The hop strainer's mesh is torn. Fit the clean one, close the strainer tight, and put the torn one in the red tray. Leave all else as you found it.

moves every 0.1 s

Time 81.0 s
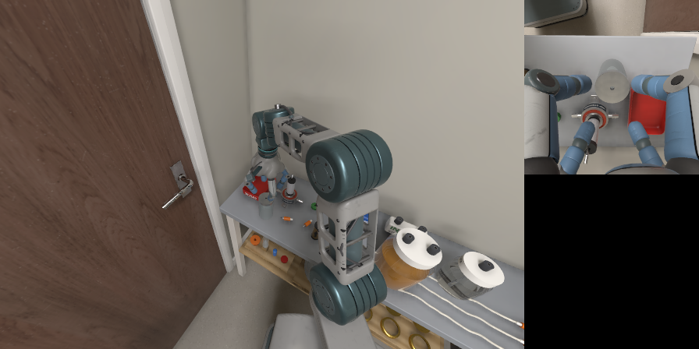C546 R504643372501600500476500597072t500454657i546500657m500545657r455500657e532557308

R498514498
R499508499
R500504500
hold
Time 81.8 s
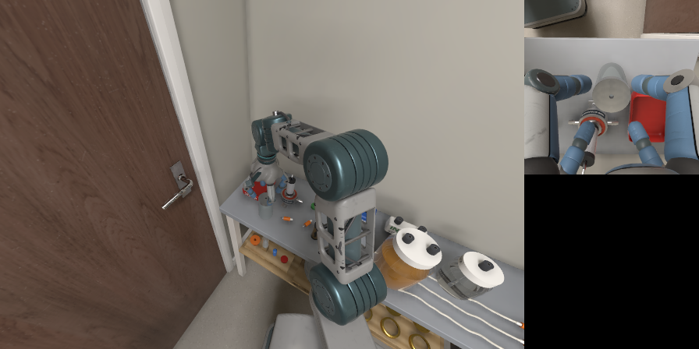C546 R503649371500600500476500597072t500454657i546500657m500545657r455500657e531558310

R501518500
R501519500
R500517500
R500513499
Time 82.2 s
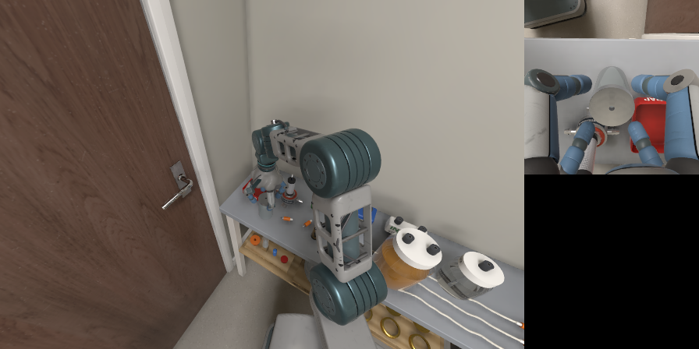C546 R503656371500600500476500597072t500454657i546500657m500545657r455500657e530559312

R500509500
R500505500
hold
hold
R501500500
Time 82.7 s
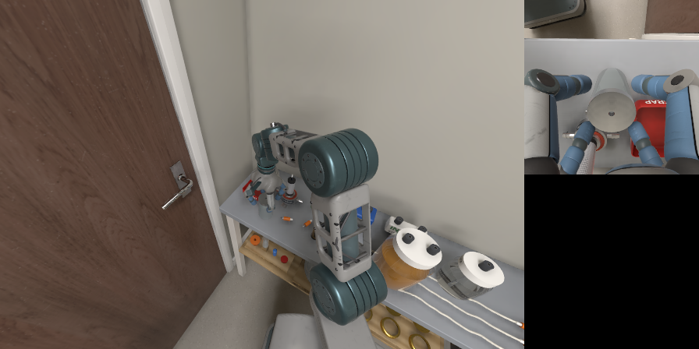C546 R503658371500600500476500597072t500454657i546500657m500545657r455500657e529559313

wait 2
R500500500
Rt500504500i495500500m500496500r505500500
hold
Rt500504500m500496500
Rt500504500i495500500m500496500r504500500
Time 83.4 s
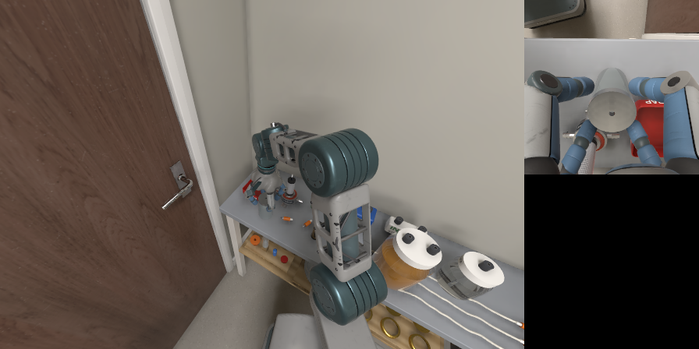C546 R503658371500600500476500597064t500459657i541500657m500542657r459500657e530559313

Rt500504500i495500500m500496500r504500500
Rt500504500m500496500r504500500
Rt500504500i495500500m500496500r504500500
Rt500504500i501500500m500496500r504500500
Rt500499500i499500500m500499500r501500500
Rt500506498i489500497m500490497r511500497
Rt500513495i477500491m500479492r521500492
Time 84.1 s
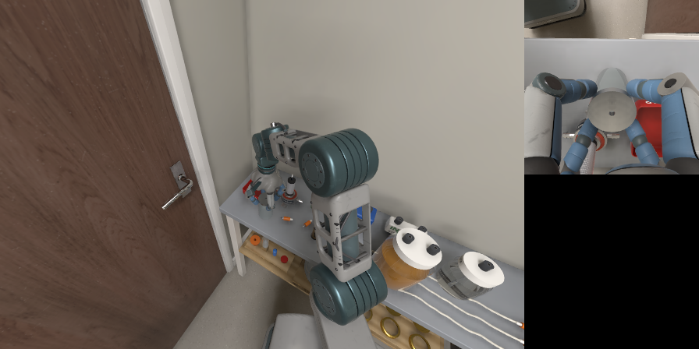C546 R503658371500600500476500597055t500463657i537500658m500537657r463500657e530559313

Rt500518493i471500488m500473489r527500488
R500495500
R500487500
R500476500
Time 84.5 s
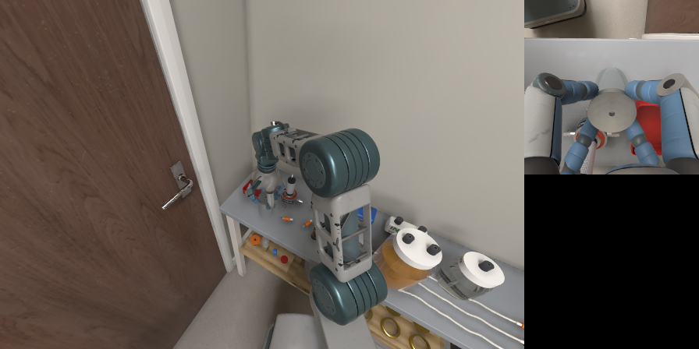C546 R503656371500600500476500597052t500465656i535500657m500536657r465500657e530559312

R500464500
R500455500
R500449500
R501447501
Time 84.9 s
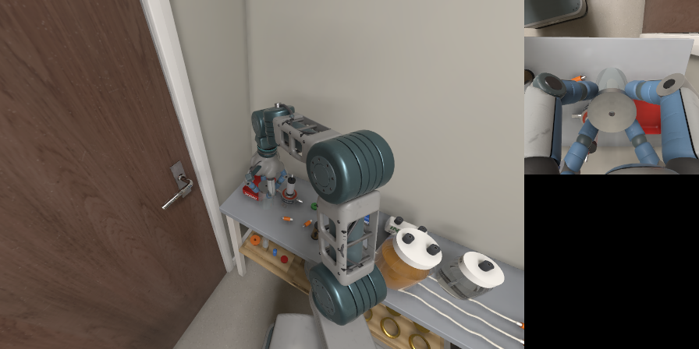C546 R503641371500600500476500597052t500465656i535500657m500536657r465500657e532556307

R504447503
R512453510
R524464519
R535478527
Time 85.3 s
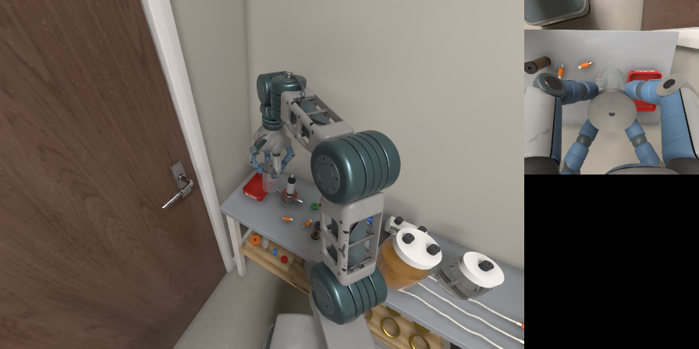C546 R508618376500600500476500597052t500465656i535500657m500536657r465500657e534556308

R540490532
R541500532
R538507530500500500500
R528517522
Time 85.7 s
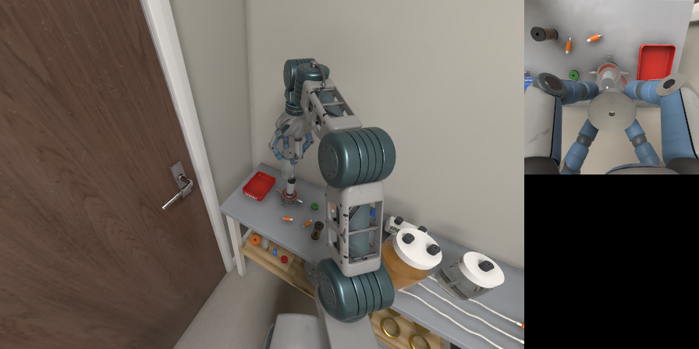C546 R523616387500600500476500597052t500465656i535500657m500536657r465500657e539561319

R514531511
R503540502
R500542499
R499538499
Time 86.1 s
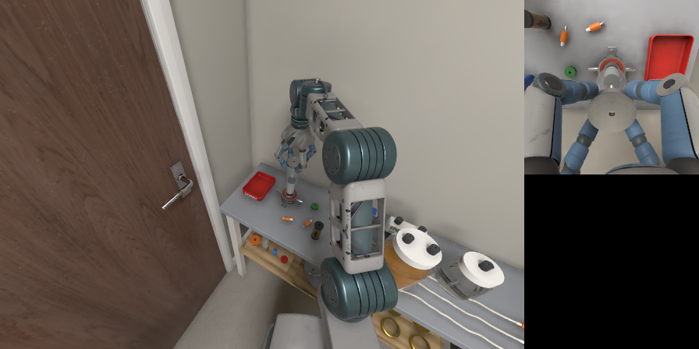C546 R529632392500600500476500597052t500465656i535500657m500536657r465500657e541562321

R500530500
R500520499
R500511499
R500504500
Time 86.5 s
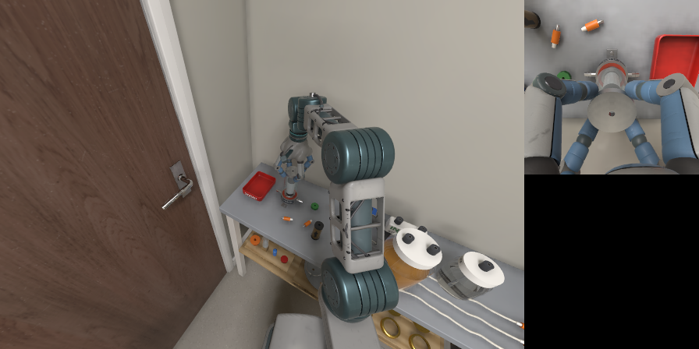C546 R529642391500600500476500597052t500465656i535500657m500536657r465500657e541563322

R500501500
hold
hold
hold
R500500500
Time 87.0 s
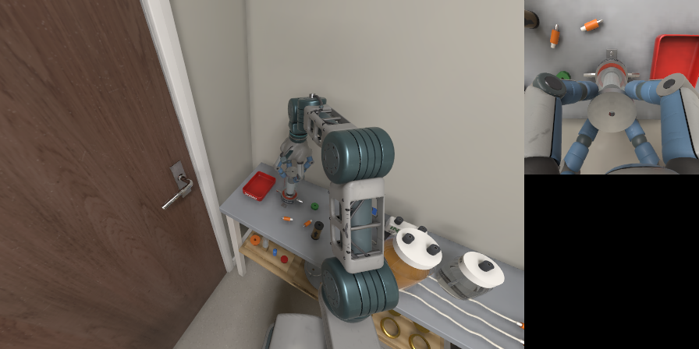C546 R529643392500600500476500597052t500465656i535500657m500536657r465500657e541563322

R500502499
R500504499
R500505499
R500505500
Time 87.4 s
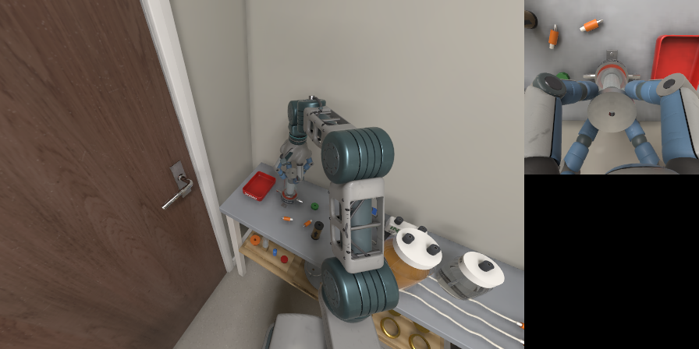C546 R529645391500600500476500597052t500465656i535500657m500536657r465500657e541563322

R500504500
R500504500
R500505499
R500505500
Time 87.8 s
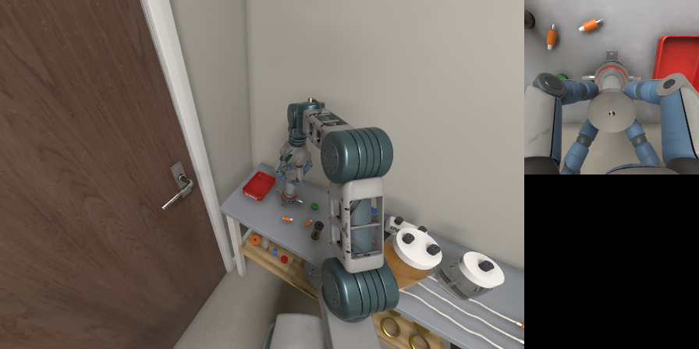C546 R529647391500600500476500597052t500465656i535500657m500536657r465500657e541564322

R500504500
R501504500
R501505499
R500505499
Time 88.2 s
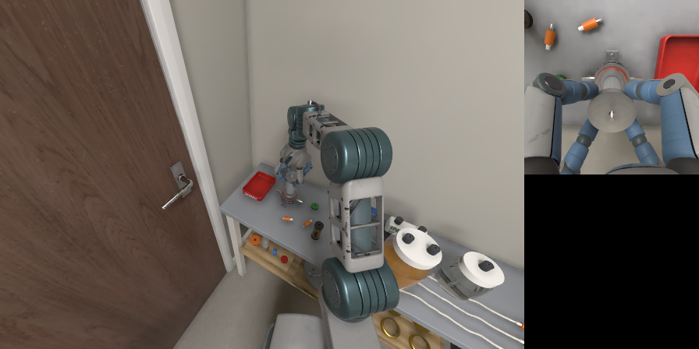C546 R529649391500600500476500597052t500465656i535500657m500536657r465500657e541564323

R500504500t500515495m501474489r526500489
R500503500
hold
hold
R500500500
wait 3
R500499500
hold
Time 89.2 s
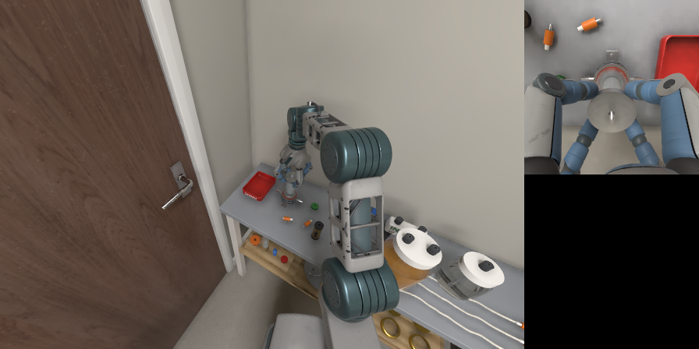C546 R529650391500600500476500597052t500465656i535500657m500535657r465500657e541564323

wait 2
R500500500t500511497i480500493m501481493r519500493
R500501500t500503499i494500498m500494498r506500498
Rt500499500i501500500m500501500r499500500
Rt500497500i503500500m500503500r497500500
Rt500495500i506500500m500505500r494500500
Rt500493500i507500500m500506500r493500500
Rt500495500i505500500r495500500
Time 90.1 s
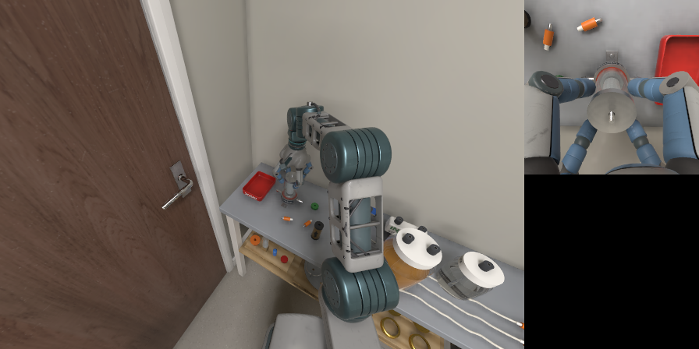C546 R529650391500600500476500597063t500459657i541500657m500541657r459500657e541564323

hold
R500498500
R500489500t500500501
R502478499
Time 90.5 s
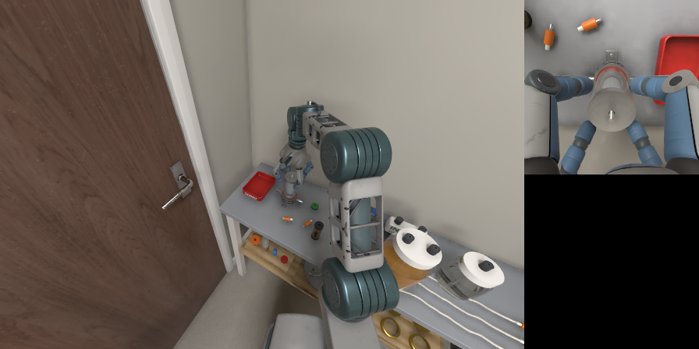C546 R529648391500600500476500597068t500456657i544500657m500543657r457500657e541564323

R509467495
R519464490
R533477483
R543495478
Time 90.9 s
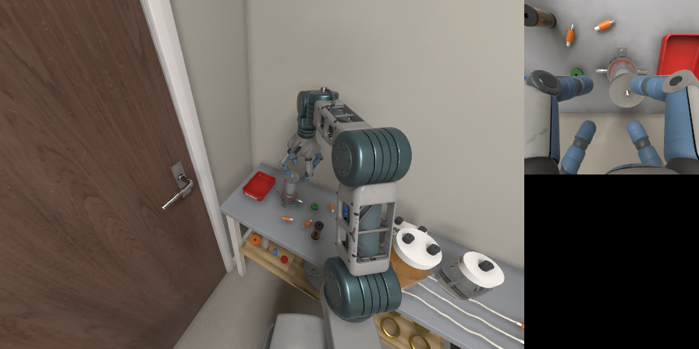C546 R534636388500600501476499597068t500457658i544500657m500544657r457500657e546560316

R546509478
R541520480
R527535487
R514547493
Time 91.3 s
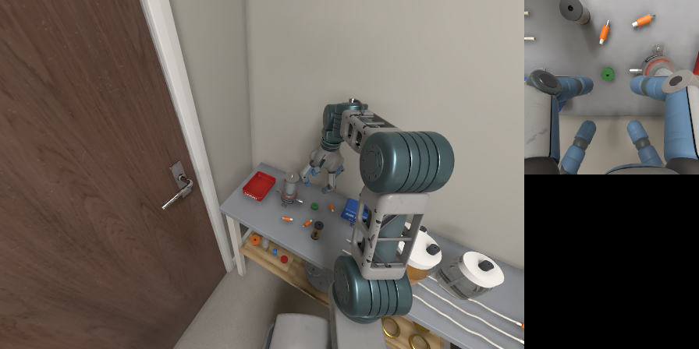C546 R552642380500600500476500597068t500457658i544500657m500544657r457500657e554557311

R504552498
R501548499
R500537500
R500526500
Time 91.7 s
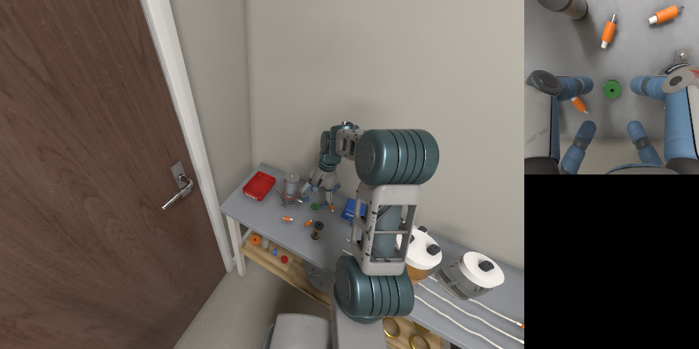C546 R554664378500600500476500597068t500457658i544500657m500544657r457500657e555561318

R500515500
R500508500
hold
R500501500
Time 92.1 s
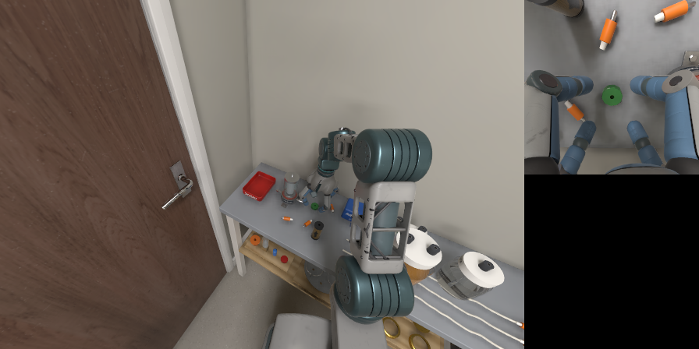C546 R554669378500600500476500597068t500457658i544500657m500544657r457500657e555562320

hold
hold
R500508500t500508500i493500500m500494500r506500500
R500516500t500512500i488500500m500489500r511500500
R500519500t500508500m500489500r511500500
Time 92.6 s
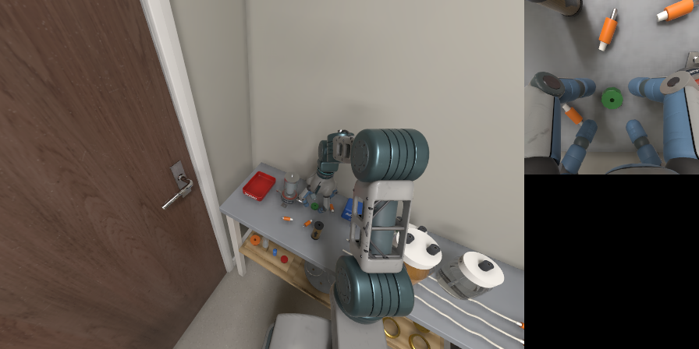C546 R554671379500600500476500597062t500460658i541500657m500541657r459500657e555563322

R500517500t500506499i495500500m500496500r504500500
R500512500t500502500i497500500m500496500r504500500
R500507500t500506498i494500498m500495498r505500498
R500503500t500501500i498500500m500498500r502500500
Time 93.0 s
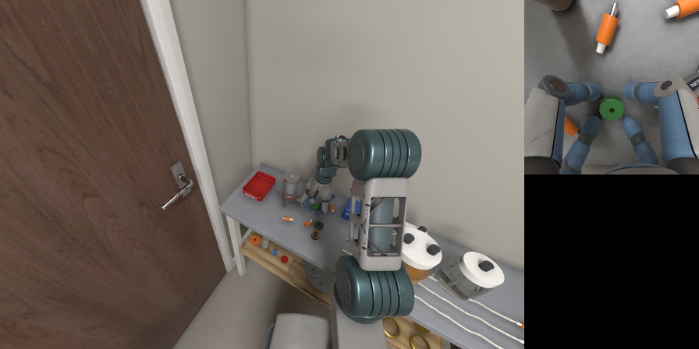C546 R554678379500600500476500597044t500469657i532500657m500532657r468500657e555565324

Rt500506498i491500497m500492497r508500497
Rt500498501i502500501m500501501r499500501
hold
Rt500502501i499500502m500500502r501500502
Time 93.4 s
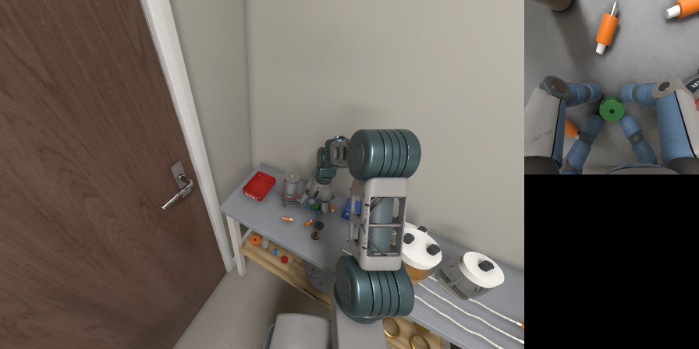C546 R554678379500600500476500597042t500470657i530500657m500530657r470500657e555565325

Rm500498501
Rm500496500
Rt500505500i495500500m500496500r505500500
Ri494500500m500496500r505500500
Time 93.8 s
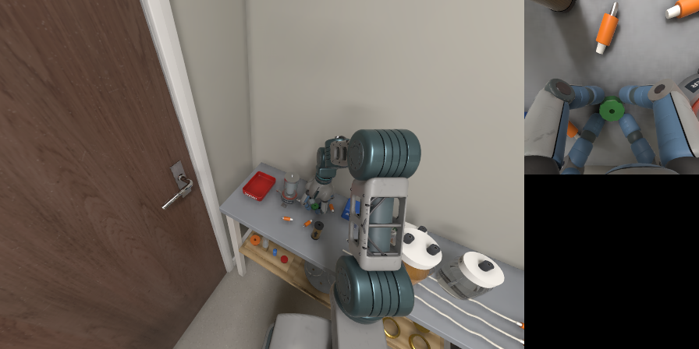C546 R554678379500600500476500597032t500476657i525500658m500526657r474500657e555565324

Rt500504500i494500500m500496500r505500500
Rt500505500i494500500m500496500r505500500
Rt500502499i495500498m500497499r504500498
Rt500507496i487500493m500488495r513500494
Rt500512493i479500488m500480490r521500489
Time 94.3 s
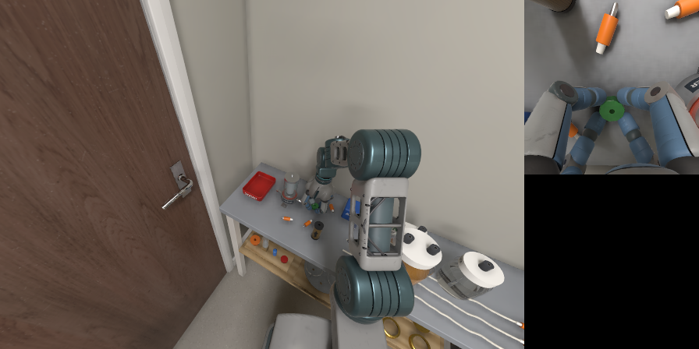C546 R554678379500600500476500597027t500478657i522500658m500524657r477500658e555565324

R500498500t500514493i476500487m500478489r523500488
R500491500500498500500i477500488m500479489
R500482500500495500500
R500470500500487500500
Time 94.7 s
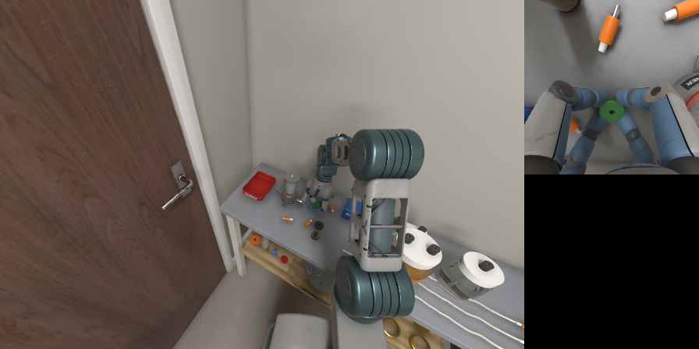C546 R554674378500600500473500596025t500479656i521500657m500523657r477500657e555564322

R500459500500478500500
R500447500500470500500
R500440500500466500500
R498440501499462500500
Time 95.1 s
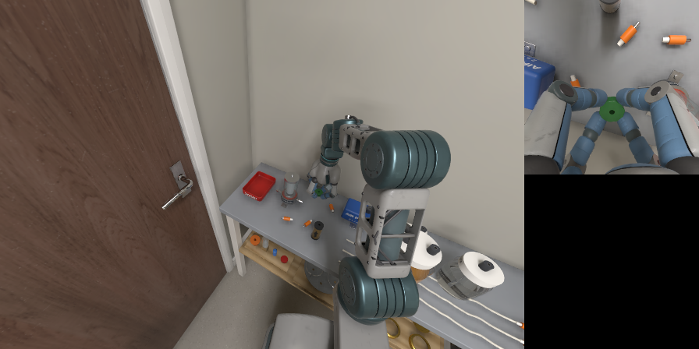C546 R554656379500600501442500582025t500479656i521500657m500523657r477500657e556558312

R495447503499458500500
R489462506499455500500
R484478508500453500500
R480490510500451500500
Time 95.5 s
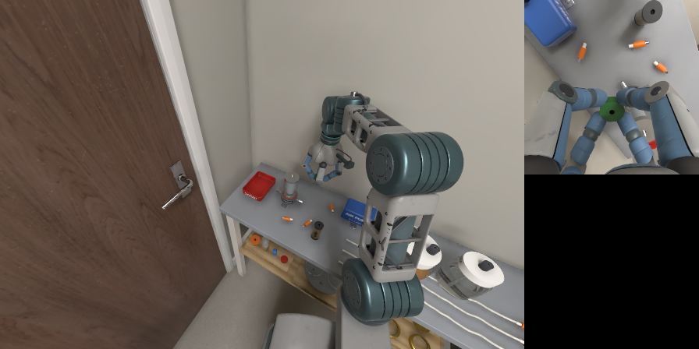C546 R551636380500600500405500532025t500479656i521500657m500523657r477500657e556557310

R479496511500451500500
R478500512500451500500
R477501512500451500500
R477502512500452500500
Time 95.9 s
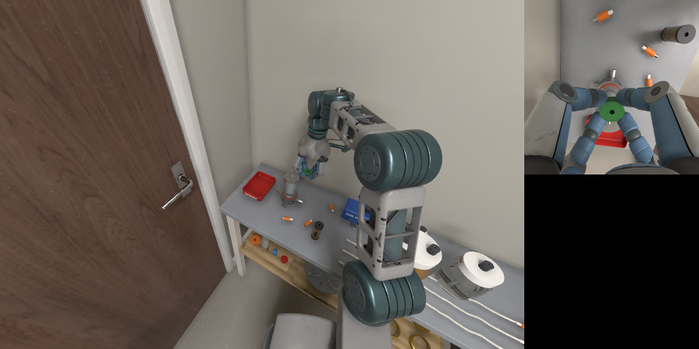C546 R540635386500600500412500452025t500479656i521500657m500523657r477500657e554560315

R477501511500453500500
R479501511500455500500
R481502509501460500500
R486506507501469500500
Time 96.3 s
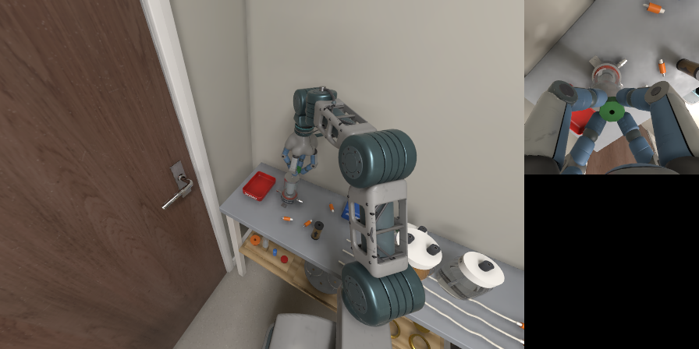C546 R531636390500600500460500409025t500479656i521500657m500523657r477500657e549564321

R491508505500479500500
R496508503500489501500
R498507501
hold
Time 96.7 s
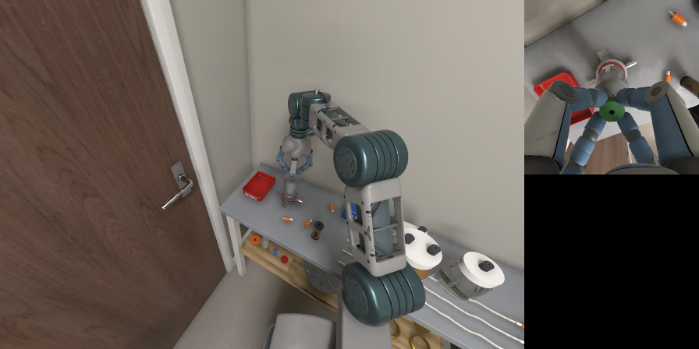C546 R529639392500600500479500402025t500479656i521500657m500523657r477500657e548566323

R500501500500500500500t500512495m500479489
hold
hold
hold
R500501500
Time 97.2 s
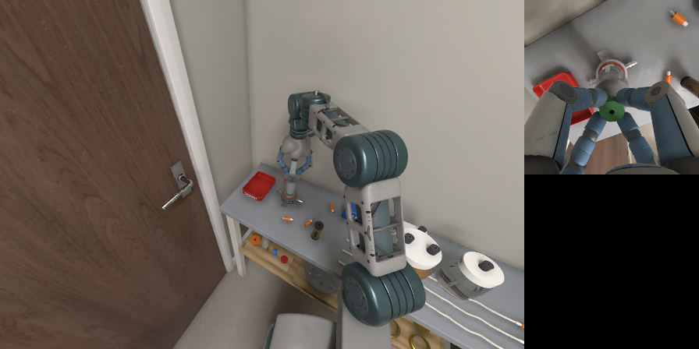C546 R529639392500600500479500402025t500479657i521500657m500523657r477500657e548566323

R501503501
R501505501
R501505500
R501505499
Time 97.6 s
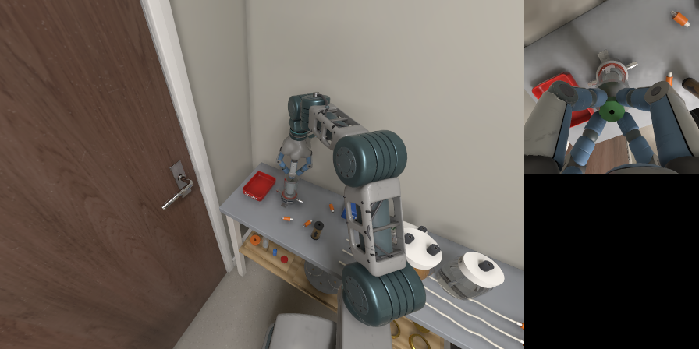C546 R529641392500600500479500402025t500479657i521500657m500523657r477500657e548566323

R500506500
R500506500
R500505500
R500503500
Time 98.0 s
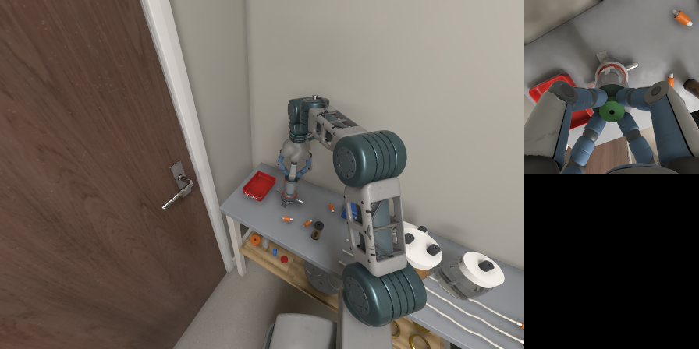C546 R529643392500600500479500402025t500479657i521500657m500523657r477500657e549566324

hold
hold
R500502500500522500500
R500502500500544500500
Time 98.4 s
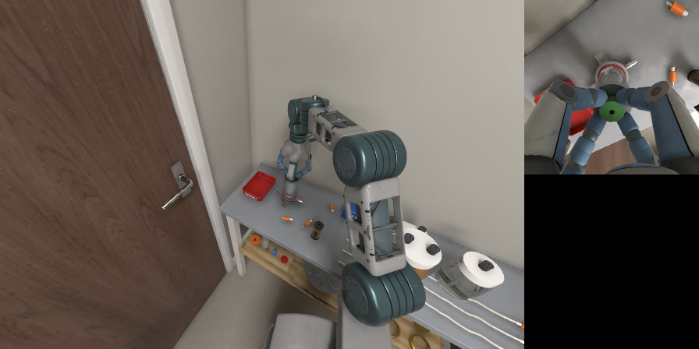C546 R529643392500600500459500409025t500479657i521500657m500523657r477500657e548566324

R500503500500553500500
R500503501500554500500
R500502501500554500500
R500503501500554500500
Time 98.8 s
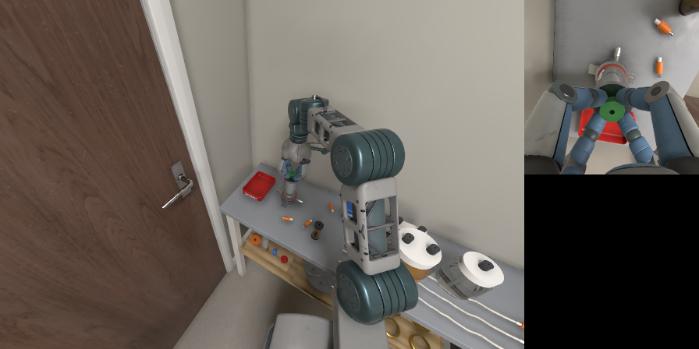C546 R529643392500600500410500456025t500479657i521500657m500523657r478500657e547565323

R500503501500555500500
R500502501499555500500
R500503502499554500500
R500503502500554500500
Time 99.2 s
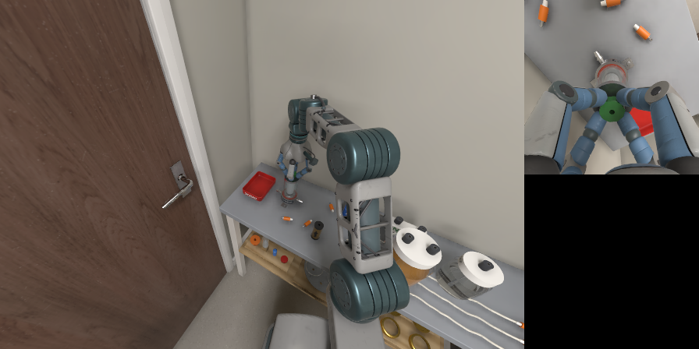C546 R529644392500600500406500533025t500479657i522500657m500523657r478500657e544564323

R500503502500555500500
R501503502500555500500
R501503502500554500500
R501503502500554500500
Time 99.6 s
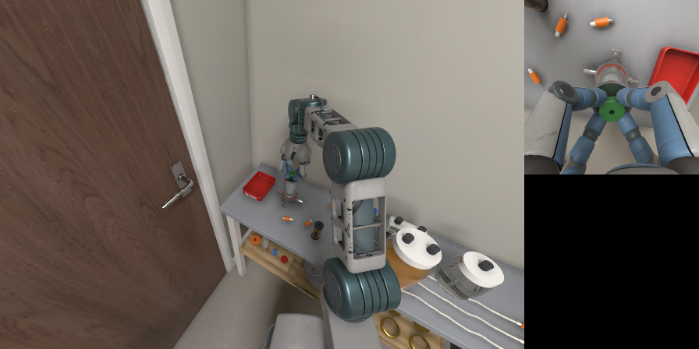C546 R529644392500600500457500590025t500479657i522500657m500523657r478500657e542563323

R501503502500555500500
R501503502500555500500
R501503502500554500500
R501503502500554500500
